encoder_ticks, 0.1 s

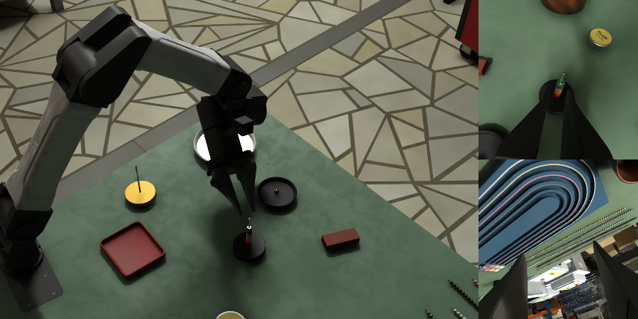R joints -8 -28 129 44 83 11, 316 -307 130, 59 3 -81, 22 95 20, 75. L joints -1 36 94 70 36 63, 398 144 78, -19 -81 -56, -96 26 -5, 19. Camera 27 -423 898, 37 58 -72, 85 -53 0
1959,1730,3511,2543,2997,2176,75,2039,2462,3112,2839,2462,2761,19

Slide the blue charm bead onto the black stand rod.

1959,1730,3511,2543,2997,2176,75,2016,2401,3120,2804,2512,2730,19
